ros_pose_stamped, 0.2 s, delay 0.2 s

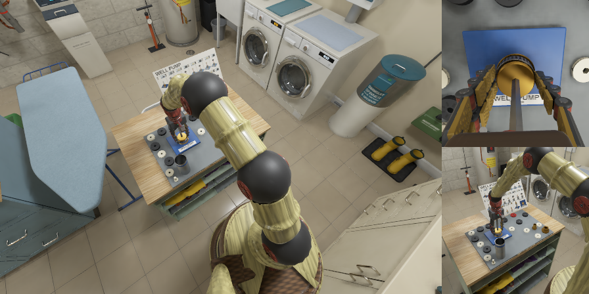R 638 297 869, 1 0 -100, 41 -91 0, 57. Camera 45 183 1732, 48 -10 -87, -19 -98 0
pose: {position: {x: 0.6378, y: 0.2967, z: 0.8687}, orientation: {x: 0.977, y: 0.211, z: 0.003, w: 0.000}}
gripper: {position: 0.0575}

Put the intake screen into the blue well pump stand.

pose: {position: {x: 0.6374, y: 0.2970, z: 0.8659}, orientation: {x: 0.977, y: 0.213, z: 0.004, w: 0.000}}
gripper: {position: 0.0727}
